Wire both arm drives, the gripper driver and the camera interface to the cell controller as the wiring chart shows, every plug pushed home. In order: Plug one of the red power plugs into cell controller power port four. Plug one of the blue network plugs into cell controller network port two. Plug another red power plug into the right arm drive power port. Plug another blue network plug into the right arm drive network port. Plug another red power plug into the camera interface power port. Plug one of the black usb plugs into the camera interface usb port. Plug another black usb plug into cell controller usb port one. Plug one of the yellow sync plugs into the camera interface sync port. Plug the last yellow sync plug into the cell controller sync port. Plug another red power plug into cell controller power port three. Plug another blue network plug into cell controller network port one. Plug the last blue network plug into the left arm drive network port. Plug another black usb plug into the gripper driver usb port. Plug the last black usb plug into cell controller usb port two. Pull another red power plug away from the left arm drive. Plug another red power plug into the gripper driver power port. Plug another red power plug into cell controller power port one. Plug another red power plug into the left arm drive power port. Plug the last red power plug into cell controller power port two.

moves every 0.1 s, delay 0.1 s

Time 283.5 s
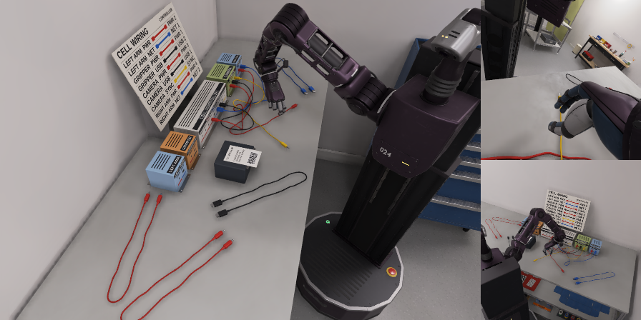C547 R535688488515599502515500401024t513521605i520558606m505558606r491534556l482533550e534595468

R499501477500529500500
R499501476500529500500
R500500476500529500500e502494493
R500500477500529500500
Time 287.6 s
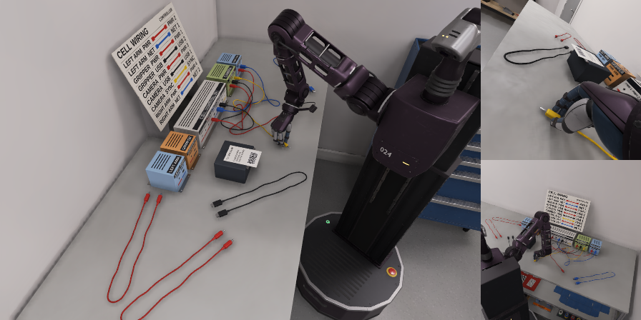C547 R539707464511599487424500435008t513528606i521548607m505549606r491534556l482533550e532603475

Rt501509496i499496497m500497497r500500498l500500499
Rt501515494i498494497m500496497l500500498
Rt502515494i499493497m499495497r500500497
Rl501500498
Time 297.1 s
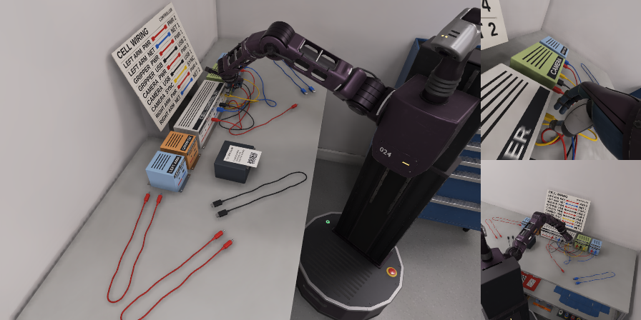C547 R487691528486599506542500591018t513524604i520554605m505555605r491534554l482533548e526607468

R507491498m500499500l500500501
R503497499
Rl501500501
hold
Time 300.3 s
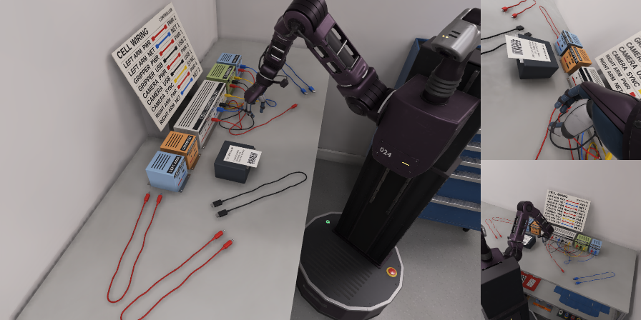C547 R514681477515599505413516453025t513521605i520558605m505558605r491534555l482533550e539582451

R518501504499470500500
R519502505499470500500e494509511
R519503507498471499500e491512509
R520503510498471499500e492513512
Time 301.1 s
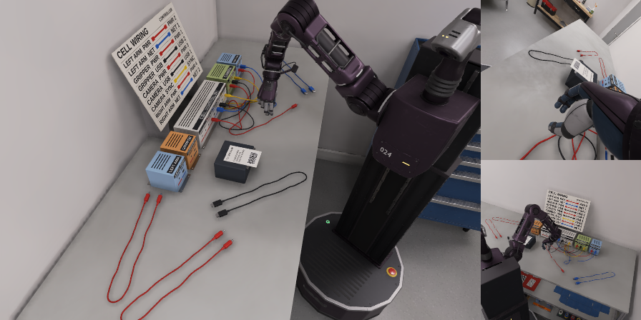C547 R529684487510599510476512404025t513521605i520558605m505558605r491534555l482533550e536589463

R524505525497471497500
R525506528497471497500
R525506531497471496500
R526507534498471495500
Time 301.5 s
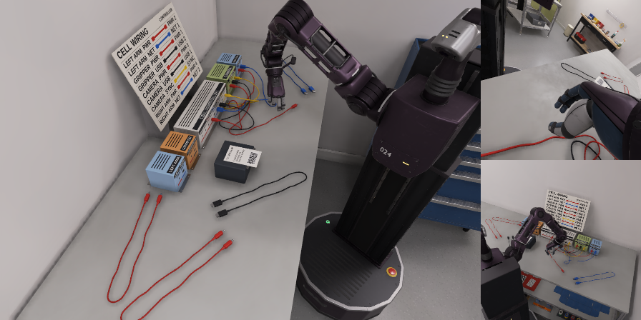C547 R538686498510599509516508402025t513521605i520558605m505558605r491534555l482533550e535595471

R527507537498471495500
R527508539498472495500
R526509540499473494500
R520512531500477495500
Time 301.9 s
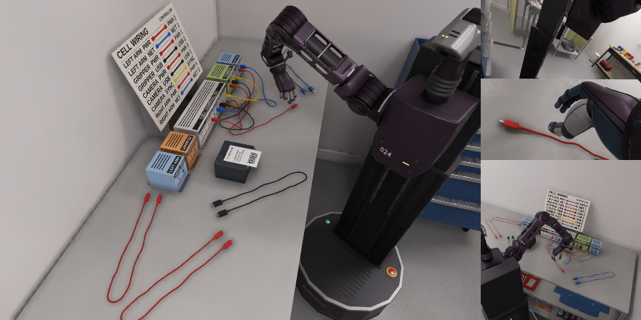C547 R548689514513599510553502415025t513521605i520558605m505558605r491534555l482533550e533603478

R512514519500482497500
R505511507501489499500
hold
hold
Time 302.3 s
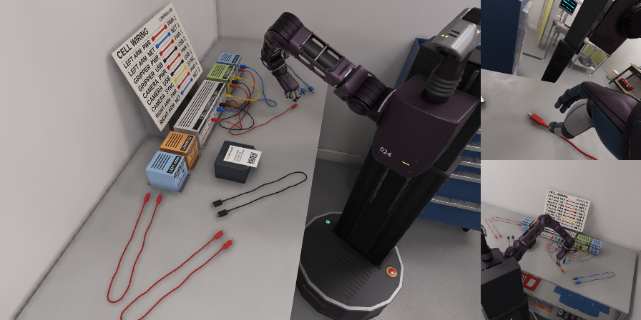C547 R551694519514598513567500426025t513521605i520558605m505558605r491534555l482533550e533607480

hold
R500500499
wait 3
R504505502
R507511505500501499500
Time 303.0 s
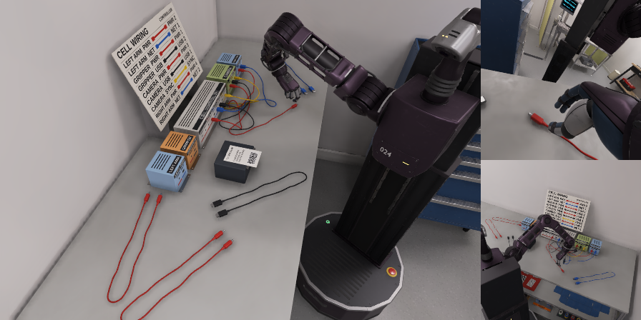C547 R551694520514598513567501426025t513521605i520558605m505558605r491534555l482533550e532607481

R509517508
R509518508499501500500
R508519505
R505517502500501500500
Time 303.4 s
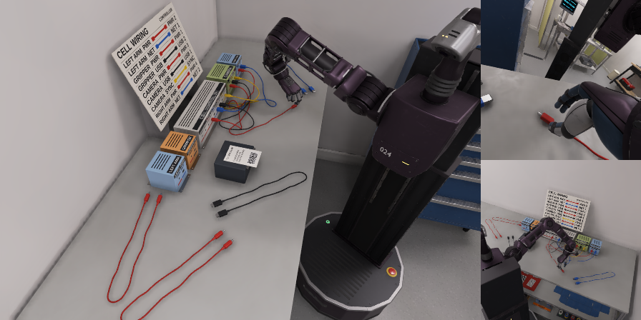C547 R555701523515598512566499425025t513521605i520558605m505558605r491534555l482533550e533614486

R502515500
R500511499
hold
R500501499
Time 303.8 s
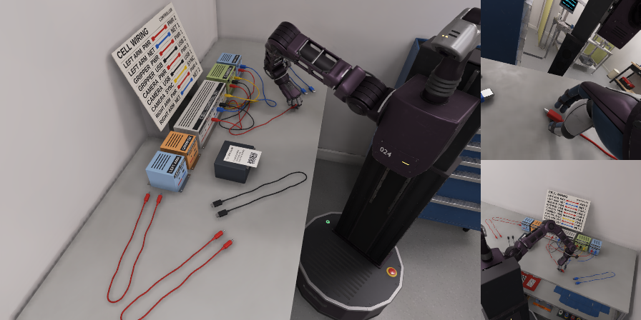C547 R555706523515598512565499424025t513521605i520558605m505558605r491534555l482533550e533617487

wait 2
R501501499t500506500i500494500m500495500
R501502499
R500502499i500494500m500495500
Rt500505500i500494500m500494500
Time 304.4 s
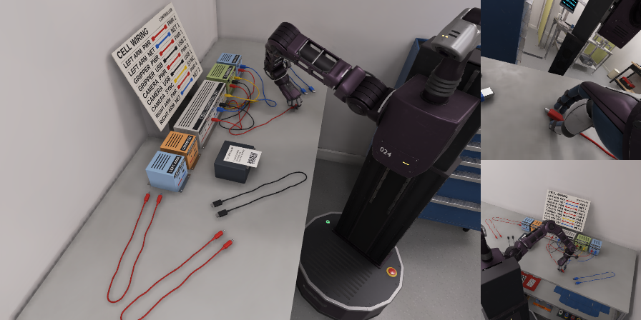C547 R555707523515598512565500424016t513525605i520553606m505554605r491534555l482533550e533617488

Rt500505500i500494500m500494500
Ri500494500m500494500
Rt500502499i499498499m500499499
Rt501507497i499497498m500497498r500500499
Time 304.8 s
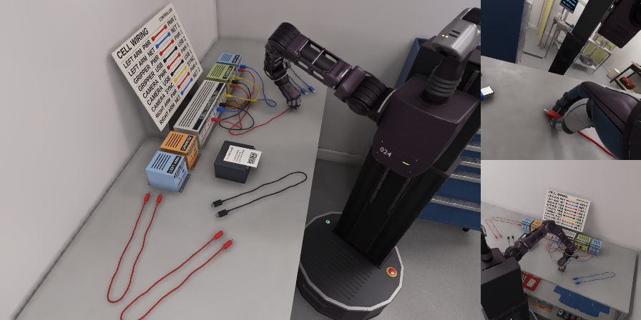C547 R555707523515598512565500424009t513527605i521549606m506549606r491534555l482533550e533617488

Rt501513495i499495497m499495497r500500497l500500498
Rt501515495i499493498m499494497
hold
Ri498493498r500500498l501500498
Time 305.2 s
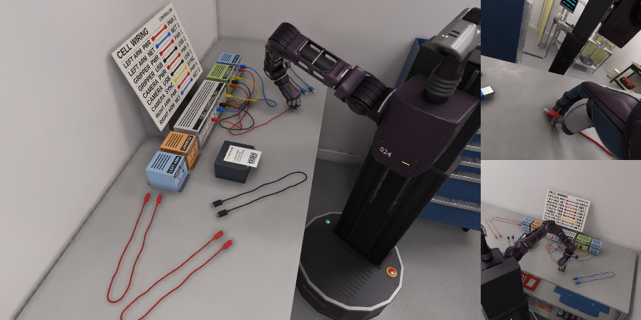C547 R555707523515598512565500424007t513529604i520549605m505549605r491534553l482533548e533618488

Rt502513496r500500498
R500493499500499500500r500500498l501500498
R500481499500498500500e501487495
R496470495500493500500r500500498l500500498
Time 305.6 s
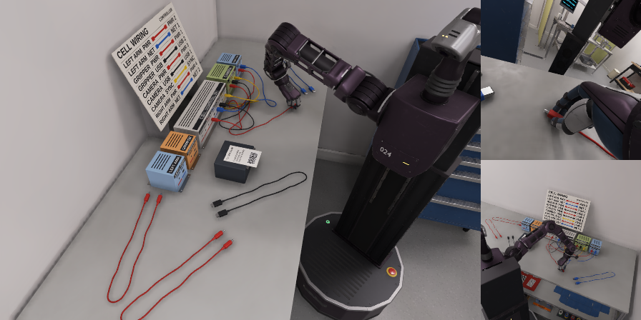C547 R555706524515598512566500425007t513529604i520549606m505549605r492534551l483533546e533615487

R488466487500485500500
R479470481500478500500
R472480476500474500500r500501498l500501499
R470488475500472500500
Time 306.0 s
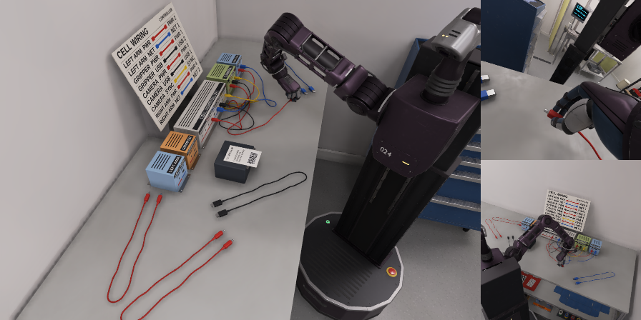C547 R549694519511598515581500441007t513529604i520549606m505549605r492534549l482533544e531604475

R469491475500471500500
R470491475500471500500
R470492474500472500500
R470492474500471500500t501513495r500501499l500501499
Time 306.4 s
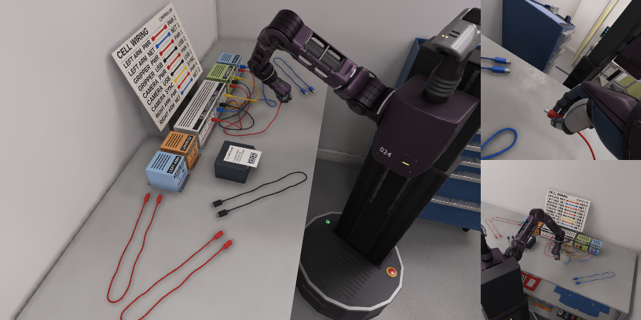C547 R537690509505598519597500477007t513529604i520549606m505549605r492535548l482534544e528598460

R469493475499471500500
R470494475499472500500e499492470
R470496475500472500500e500493471
R470497475500471501500
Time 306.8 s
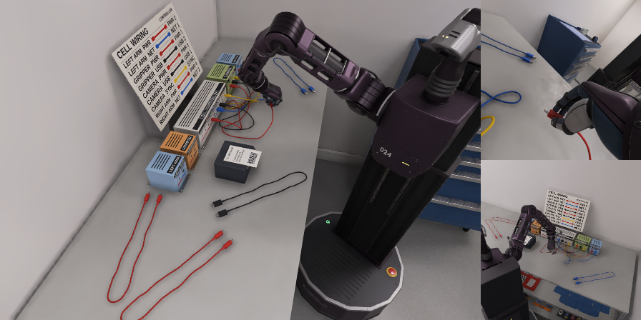C547 R525688498497598519599500517007t512529604i520549606m505549605r492535547l482535543e528594447

R470499476500471501500
R470500476500471500500
R471501476500471500500
R470501476500471501500
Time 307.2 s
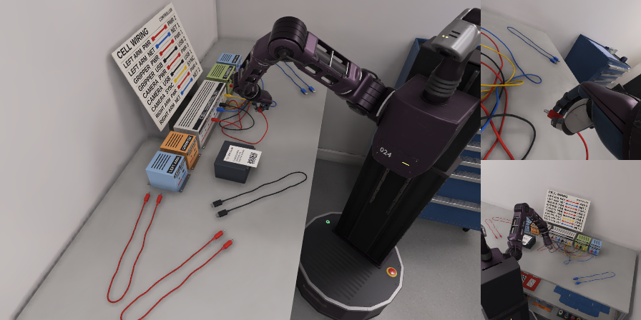C547 R512688489490598516584499554007t512529604i520549606m505549605r492535547l482535543e528594435

R470500476500471501500
R469501476500472500500
R468502477500471500500
R464507483499473500500
